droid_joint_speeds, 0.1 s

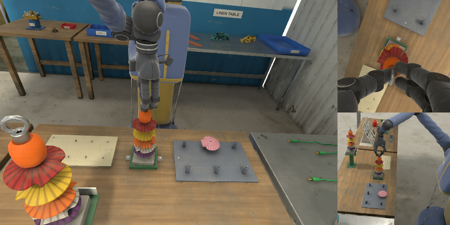R joints 131 14 -123 84 -73 42 135, 829 -40 293, 0 0 -100, 94 35 0, 3, tips 0 -13 174, 15 11 178, -15 13 178. Torso joints 536. Base. Camera 1361 -14 655, -80 8 -60, 4 100 9

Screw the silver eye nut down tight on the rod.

[0.09, -0.04, -0.16, 0.05, 0.19, 0.10, -1.39, 0.77, 0.000, -0.095, 0.003, 0.000, 0.083, 0.000, 0.000, 0.055, 0.000, -0.001, 0.000, 0.000, 0.00]
